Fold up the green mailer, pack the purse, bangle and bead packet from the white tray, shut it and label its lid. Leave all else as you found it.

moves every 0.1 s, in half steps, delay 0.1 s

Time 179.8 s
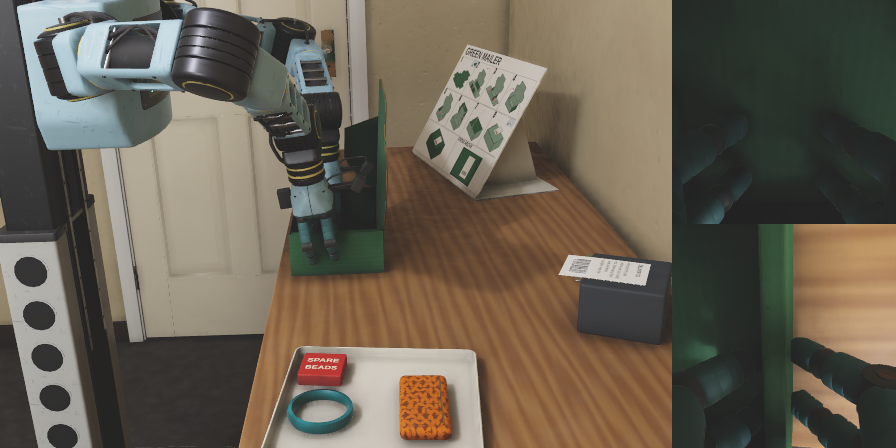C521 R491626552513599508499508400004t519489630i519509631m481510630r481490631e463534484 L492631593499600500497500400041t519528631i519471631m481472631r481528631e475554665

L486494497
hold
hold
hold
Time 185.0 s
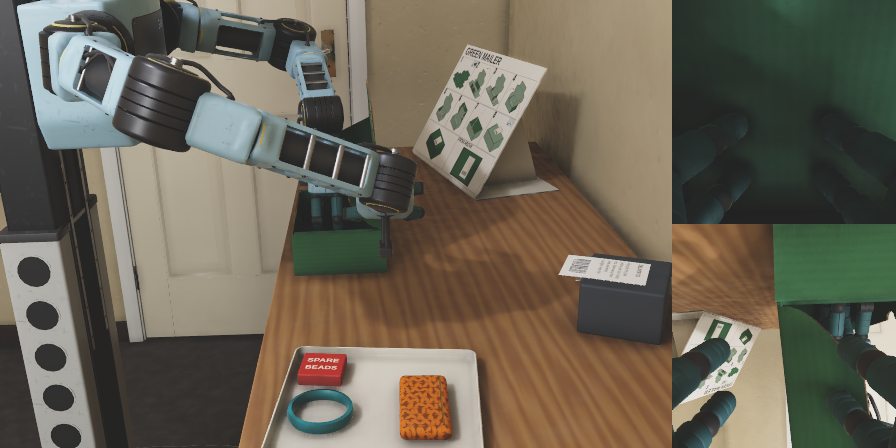C521 R514603542501544590400498502061t519461631i519539631m481535631r481461631e449545470 L492632593500600500498500400041t518528631i519471631m481471631r481528631e476555664

R502500550 L500522504i500503500
R512500548m500506500
R517500542m500505500
R515500529 Li500503500r500502501
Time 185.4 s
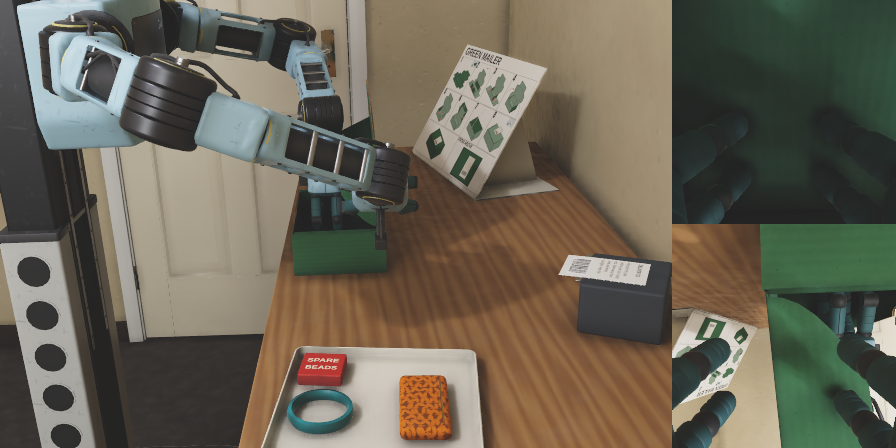C521 R513603550500544590400497501061t519461631i519539631m481541631r481461631e451546471 L492632593500600500498500400041t519528631i519471631m481471631r481528631e476555664

R507500517m500501501 Lm500504500
Rm500499501
Rm500498501 Li500503500
Rm500497500
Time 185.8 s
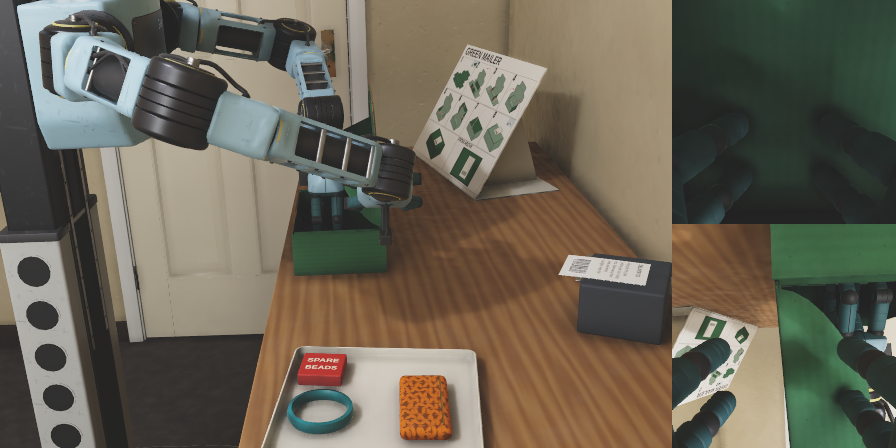C521 R515603553500544590400497501061t519461631i519539631m481543631r481461631e453546473 L492632593500600500498500400041t519528631i519472631m481472631r481528631e476555664

R503500504t500506500i500494500m500495500r500506500
R501500507t500512500i500488500m500489500r500512500 Lt501499500
R501500512t500512500i500488500m500488500r500512500 Li500503500
R500502513t500512500i500488500m500488500r500512500
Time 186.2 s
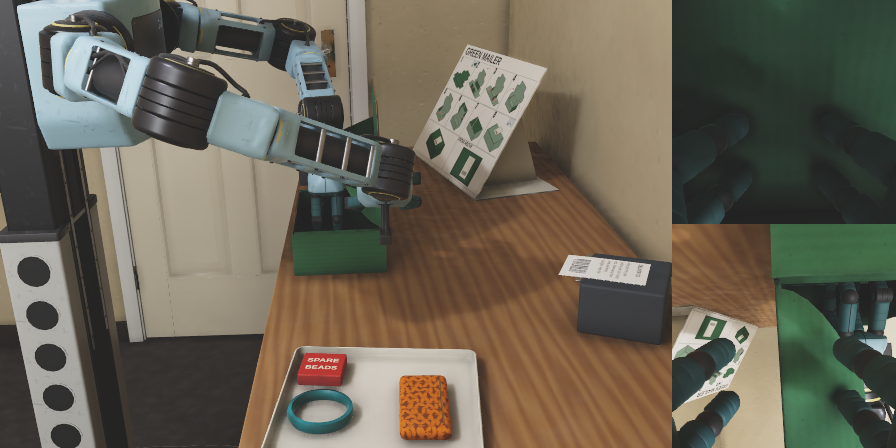C521 R515603554500544590400497501051t519467631i519534631m481540631r481466631e453546473 L492632593500600500498500400041t519528631i519472631m481472631r481528631e476555664

R501502516t500512500i500488500m500488500r500512500
R501502516t500512500i500487500m500501500r500512500 Li500503500
R502500519t500501499i500496498m500495499r500504498
R502500519t500500498i500496497m500493498r500504497 Lr500501500
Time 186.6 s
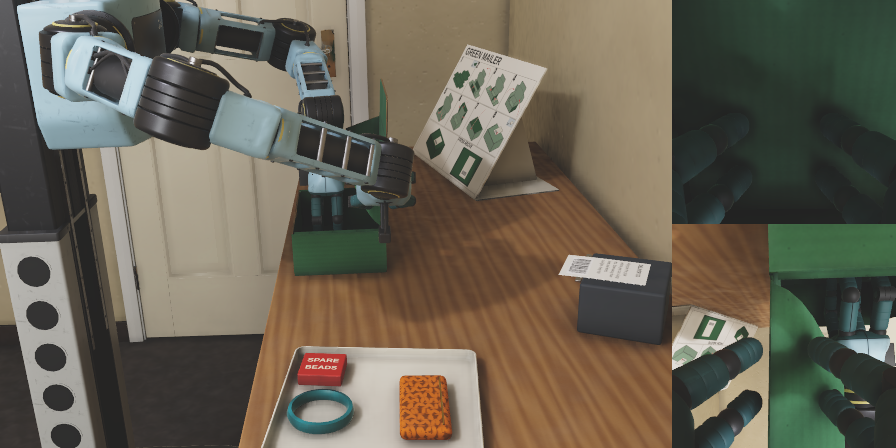C521 R515603556500544590400497502022t519482631i519520631m481530631r481480631e454546474 L492632593500600500498500400040t519528631i519472631m481472631r481528631e476555664

R502500519t500505498i500492497m500486498r500508497 Lt500499500
R502500514
R503500512r500507499
R504500511i500496500m500492499r500506499 Li500503500
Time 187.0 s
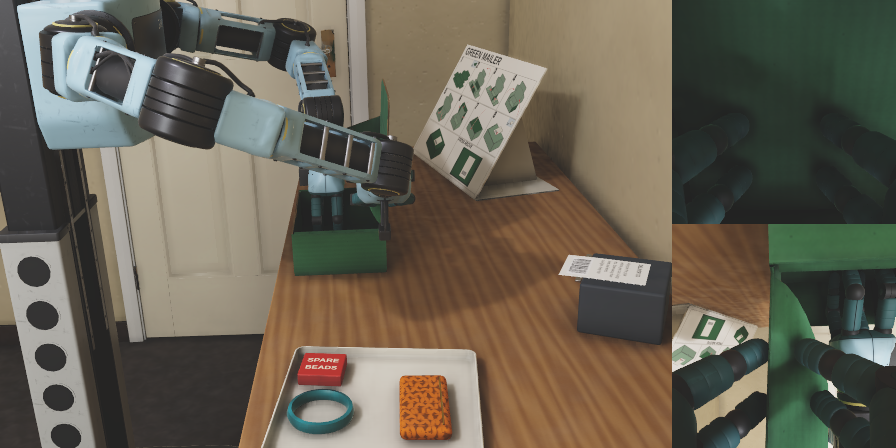C521 R515603558500544590400498502011t519486629i519513629m481523630r481485629e455546475 L492632593500600500498500400040t519529631i519472631m481472631r481528631e476555664

Rt500503499i500495498m500493498r500506498
R503502508t500505499i500493498m500492498r500508498 Lt500498500
R503502508t500506499i500491497m500492498r500509498
Rt500506498i500490496m500492498r500509497
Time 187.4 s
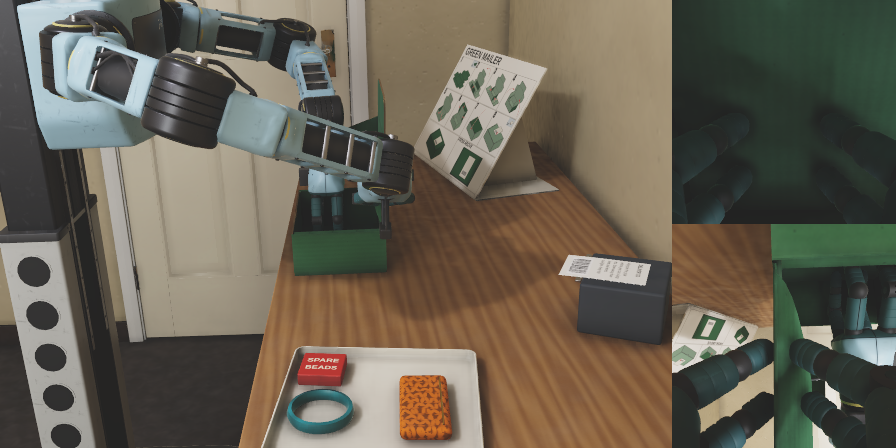C521 R515603559500544590400497502006t519489629i519510628m481517629r481489628e455546475 L492632593500600500498500400040t519528631i519472631m481472631r481528631e476555664

R502500505t500506498i500488496m500492498r500509497
R500500504t500507498i500487495m500493498r500509497e502492501
Ri500486493m500492497r500510496 Lr500500501
Rt500508497i500486493m500491496r500511495 Lt499498500
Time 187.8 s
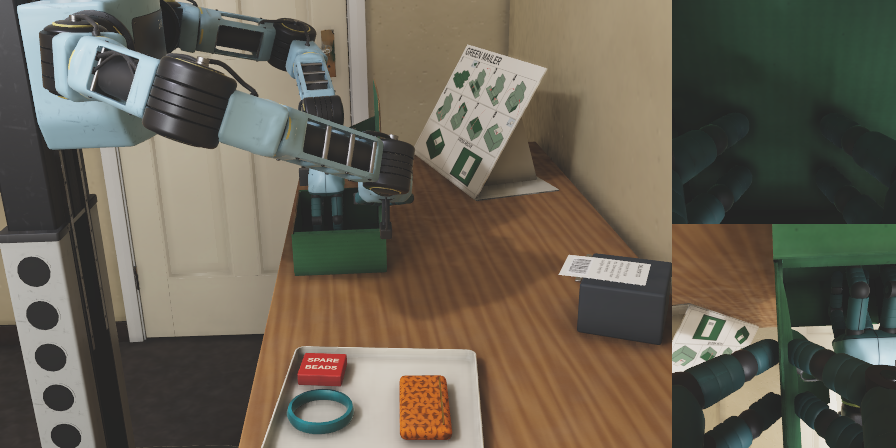C521 R515603560500544590400497502001t519492628i519509629m481513629r481493628e456546476 L492632593500600500498500400040t519528631i519472631m481472631r481528631e476555664

R500500504i500485492m500490496r500512494
Rt500505498i500489495m500495498r500507497 Lm500504500
Rt500503499i500493497m500499500r500503499
Rt500501500i500496499m500502501r500500501
Rt500499500i500498499m500504501r500498501
Rt500499500i500499500m500505501r500497501
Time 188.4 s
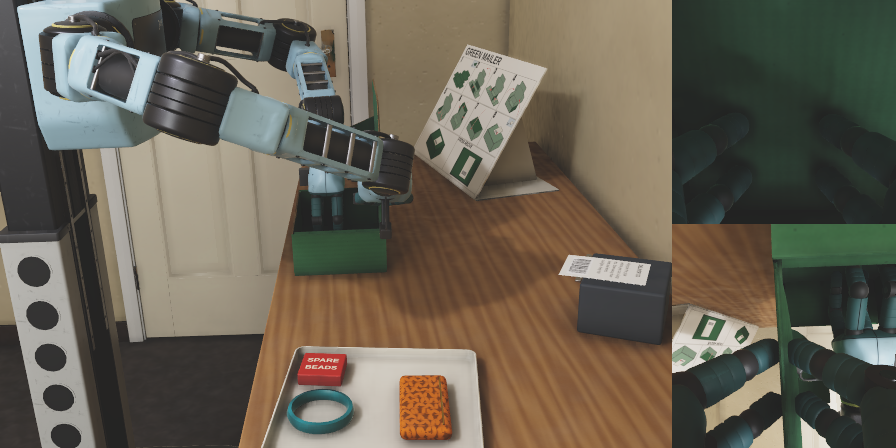C521 R515603560500544590400497502001t519491629i519509629m481514629r481493629e456545476 L492632593500600500498500400040t518528631i519472631m481472631r481528631e476555664

R500500504i500499500m500503501
R494500504500500491500i500499500m500499500r500501500
R488502501500498482500i500501500r500501500 Lt500499500
R485502490500498482500t500498500i500503500m500501500r500499500
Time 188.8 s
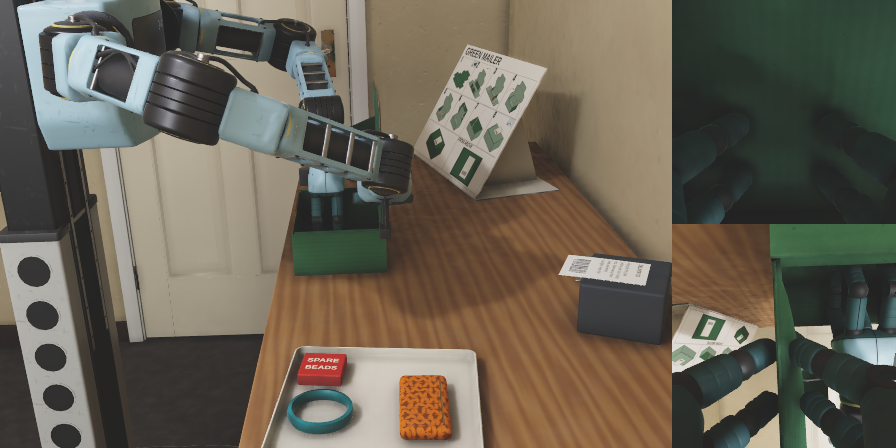C521 R515603560501544590400499502005t519489630i519510630m481518630r481490630e456545475 L492632593500600500498500400040t518528631i519472631m481472631r481528631e476555664

R488502479t500496500i500504500m500504500r500497500
R492502467t500481501i500519501m500518500r500481500
R494502462t500466499i500529501m500533499r500465498
R494502462t500470500i500528501m500537497r500463497
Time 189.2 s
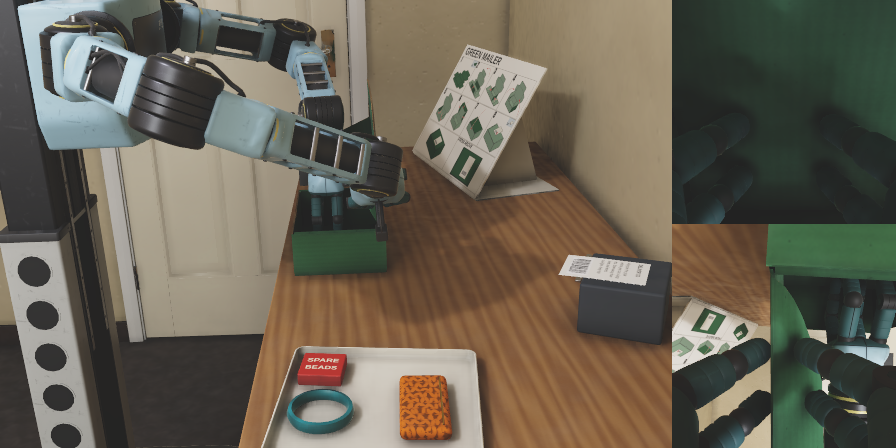C521 R513603557504544590400507501018t519482630i519516630m481523631r481483631e452546472 L492632593500600500498500400040t518528631i519472631m481472631r481529631e476555664

R495502464t500484500m500520499r500480499 Lt501498500
R497500465t500497501m500504501r500495501 Lr500499501
R500500460497500501500m500493502
R496496431486502502500m500492501
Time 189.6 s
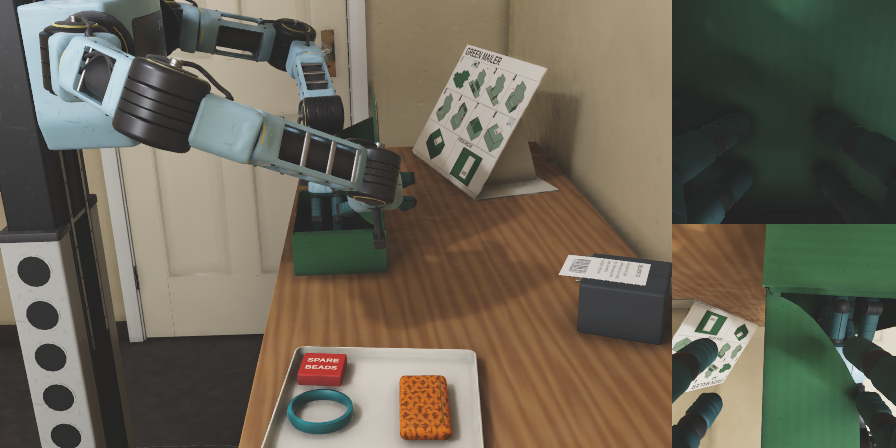C521 R512603550504544590400506501072t519454631i519543631m481553630r481453630e448546469 L492632593500600500498500400039t519528631i519472631m481472631r481529631e476555664

R493494401471502504500 L499516502
R496498380461502503500r500501500 L497490501500498496500t500499501
R504504373456502503500e473462482 L496458498500496491500e500492504
R511508372454504504500 L493424496500490487500t500501500i500501500m500501500e504464511
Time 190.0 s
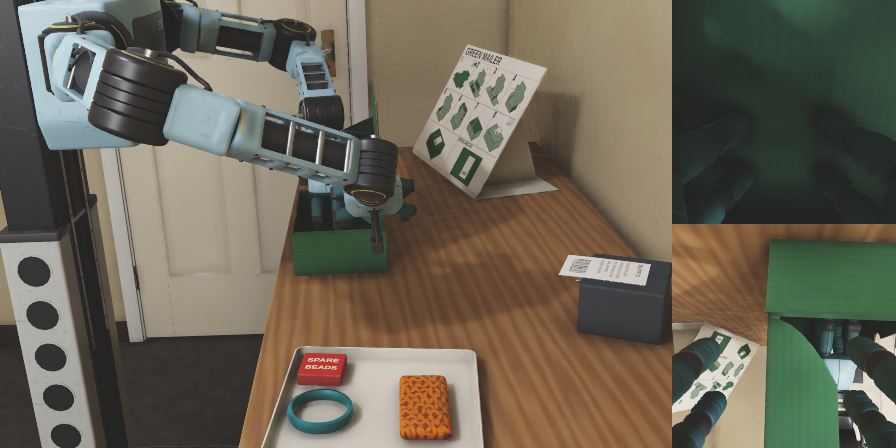C521 R511603534504555583400505502072t519455631i519544631m481545631r481455631e442542465 L492632593500600500498500400038t519527631i519473631m481473631r481528631e476555665

R513508373454504504500 L485406495498482486500i500498500m500498500r500500499
R514510376454504504500 L476410495497466488500m500497500
R515514374454502504500 L469426491495454488500
R519516374454502504500 L465446494494444490500
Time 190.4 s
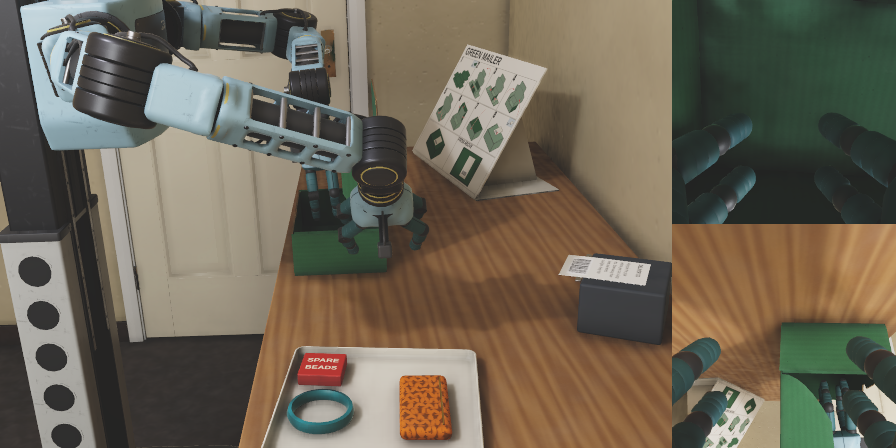C521 R513605511504576565400503503072t519455631i519544631m481545631r481455631e439537464 L490618592508600499509499400038t519528631i519473631m481474631r481528631e476549667

R520516372452504503500 L462464500493440492500i500499500
R519514374452504503500 L464476518489438495500
R517514375452504503500 L467484540486440497500
R517512375452504503500 L474490572479442501500
